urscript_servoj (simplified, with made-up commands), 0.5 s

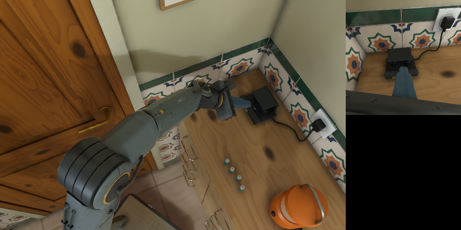R joints 0 25 104 -74 29 -71, 778 -126 97, 59 -47 -66, -70 -71 -13, 0. Torso joints 605. Camera 264 -203 991, 33 28 -90, 57 -82 -5
servoj([-0.0029, 0.4327, 1.8209, -1.2918, 0.5075, -1.2391])
rq_move(255)
set_torso([0.605])

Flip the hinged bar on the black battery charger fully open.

servoj([0.0037, 0.4491, 1.8108, -1.3213, 0.4947, -1.2255])
